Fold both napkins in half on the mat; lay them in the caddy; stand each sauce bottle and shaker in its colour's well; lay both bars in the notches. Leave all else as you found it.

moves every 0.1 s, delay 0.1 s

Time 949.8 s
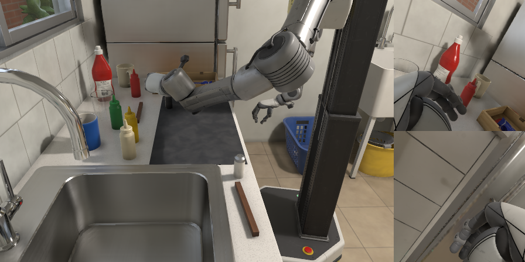C528 R586681624474597505405474516015t516535635i525566635m507566635r489566631e647566655 L471590514519548586597507475042t514478634i526420635m507420636r489457571e549541413

L501497504492502503500
L501496506488503505500
L502496507485504506500
L502495507483505507500
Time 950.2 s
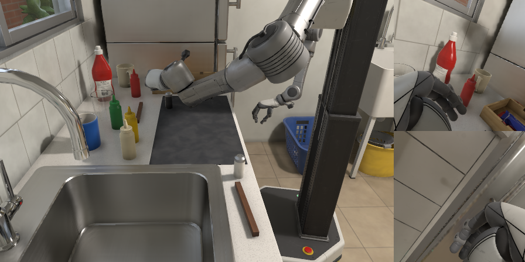C528 R586681624474597505405474516015t516535635i525566635m507566635r489566631e647566655 L471590516518560577595508471042t514478634i526420635m507420636r489457571e545536412

L502495507483505507500
L502495507483505506500
L502495507482504506500
L502495507482504507500
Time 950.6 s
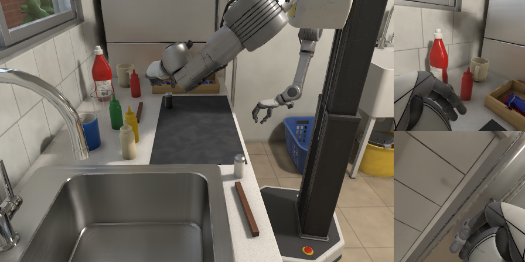C528 R586681624474597505405474516015t516535635i525566635m507566635r489566631e647566655 L471589518516580558592509462042t514478634i526420635m507420636r489457571e532519413

L503495508483505507500
L503496508483505506500
L503497508482505506500e465454532
Re501501500 L503497508482505506500e467457537
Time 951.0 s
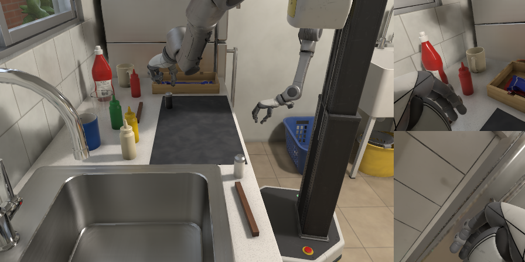C528 R586681624474597505405474516015t516535635i525566635m507566635r489566631e647566655 L472589521510593535589507455042t514478634i526420635m507420636r489457571e517499421

L503497508482505506500
L503497508483504506500
L503498507484504506500
L503503505488503504500e485489527
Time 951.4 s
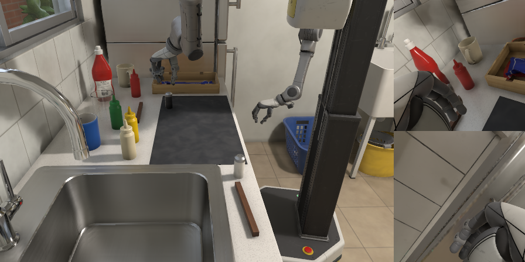C528 R586681624474597505405474516015t516535635i525566635m507566635r489566631e647566655 L472588523503599510585503448042t514478634i526420635m507420636r489457571e505484436

L502508504492502502500e491503515
L502506502
hold
hold
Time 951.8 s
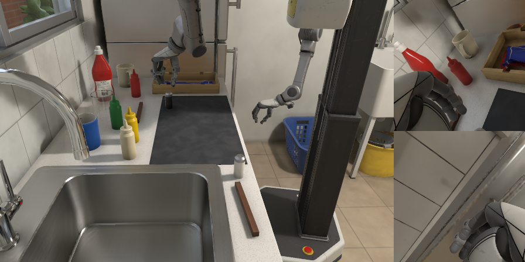C528 R586681624474597505405474516015t516535635i525566635m507566635r489566631e647566655 L472590524500600500584500446042t514478634i526420635m507420636r489457571e500482443

L503509502e499513500
L504519504e500528499
L503525503
L502525501
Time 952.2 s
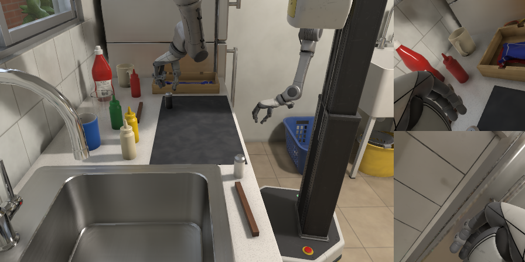C528 R586681624474597505405474516015t516535635i525566635m507566635r489566631e647566655 L473596525500600500584500446042t514478634i526420635m507420636r489457571e500488443

L502520500
L502514499
L501507499
hold
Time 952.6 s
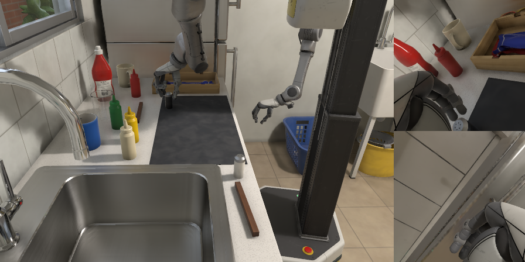C528 R586681624474597505405474516015t516535635i525566635m507566635r489566631e647566655 L473604525500600500584500446042t514478634i526420635m507420636r489457571e500497443

L501499500
Lt500499500i500502500m500502500
L501499500t501496500i500505500m500505500
Li500505500m500505500
Lt501496500i500505500m500505500
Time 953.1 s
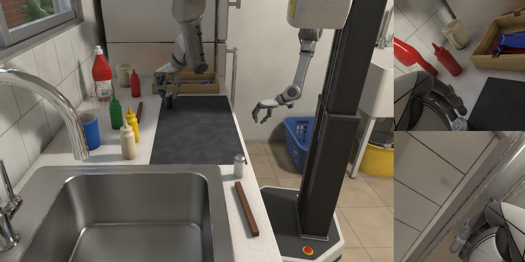C528 R586681624474597505405474516015t516535635i525566635m507566635r489566631e647566655 L473604525500600500584500446037t514476634i526424636m507424636r489457571e500497443

Lt501497500i500505500m500505500
Lt500497500i500505500m500505500
Lt500497501i500506500m500506500
Lt501497501i500506500m500506500
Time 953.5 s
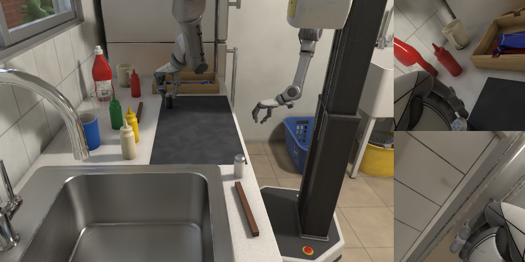C528 R586681624474597505405474516015t516535635i525566635m507566635r489566631e647566655 L473604525500600500584500446026t515472634i526430636m507430636r489457571e500497443

Lt501495500i500506500m500506500
Lt500499499m500500499
Lt501490497i499504498m500504497r500500499
Lt502481495i498507497m500508496r500500497
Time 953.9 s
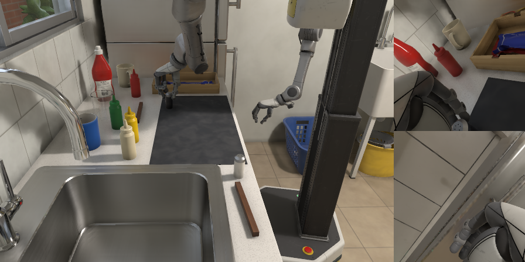C528 R586681624474597505405474516015t516535635i525566635m507566635r489566631e647566655 L473604525500600500584500446023t515472635i526435636m507433636r489457571e500497443

Lt502478494i498508497m500509497r500500497
Lt501483496i499507498m500508498r500500497
Lt501484496m499508497r500500497
Lt501485496r500500497
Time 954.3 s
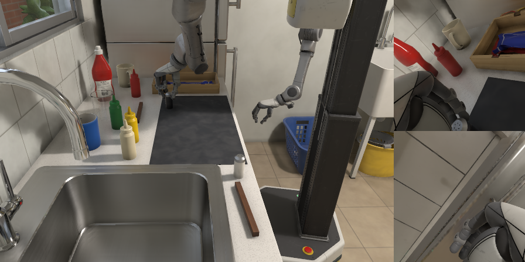C528 R586681624474597505405474516015t516535635i525566635m507566635r489566631e647566655 L473604525500600500584500446020t515470634i526434636m507433636r489457567e500497443

Lt501484496r500499497
L501497500t501484495i498508497m500509496r500499497
L501488500t501483495r500499497
L502477502t501483495r500499497e498479501
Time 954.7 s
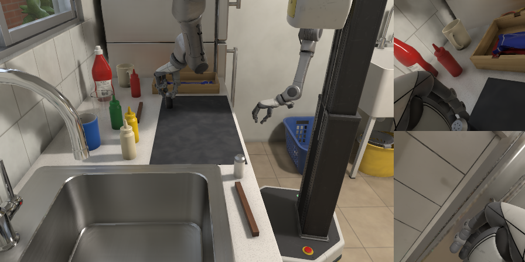C528 R586681624474597505405474516015t516535635i525566635m507566635r489566631e647566655 L473604525500600500584500446020t515470634i526434635m506433635r489456563e500497443

L508473513500502500500t501482495i498508497
L515474527499503500500t501481494i498509497m500509496r500499499
L519482538499504500500t502479494i498510497m500510496r500499499e486490530
L522491544500505500500t502478494e485498537
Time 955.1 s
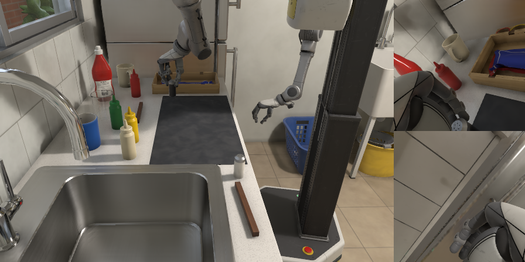C528 R586681624474597505405474516015t516535635i525566635m507566635r489566631e648566656 L477593533500600500582500443020t515470634i525434635m507433635r489454561e498489447

L524496546500505500500t502478493m499511495e485503541
L525497545500505500500t501478493i498511496e487505542
L525495545500506500500t501478493e489504543
L525494546500506500500t501478493e491503545
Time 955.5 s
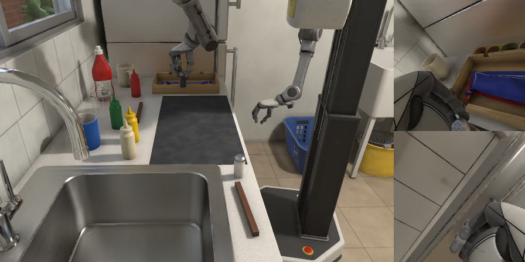C528 R586681624474597505405474516015t516535635i525566635m507566635r489566631e647566656 L487591554500600500577500437020t515470634i525434635m506433635r489454560e492490464

L524495546500505500500t501478494m500511496e493503547
L524496545500505500500t501478494e496503547
L524495545501505500500t501478493e498503547
L524495545501505501500t501478493e501503547
